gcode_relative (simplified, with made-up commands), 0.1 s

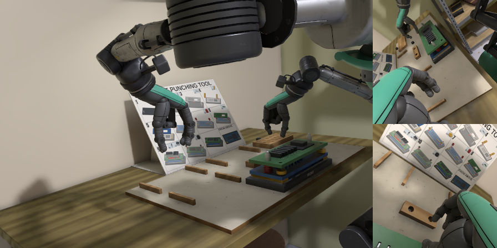R 441 -140 926, 4 0 -100, 99 -12 4, 19, tips 15 23 125, 16 71 125, 6 43 74, -10 40 66, -22 39 59. L 407 312 1001, 0 0 -100, 0 100 0, 48, tips 15 -15 124, 23 -78 125, 7 -78 126, -10 -40 66, -21 -39 59. Base. Camera -152 800 1178, 71 -67 -18, -70 -71 -9

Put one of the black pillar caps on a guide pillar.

T1 G91 G1 X11.3 Y-20.3 Z-5.6 A-0.2 B0.1 C-1.0 S19.9
T2 G91 G1 X0.0 Y0.0 Z0.0 A0.0 B0.0 C0.0 S48.2
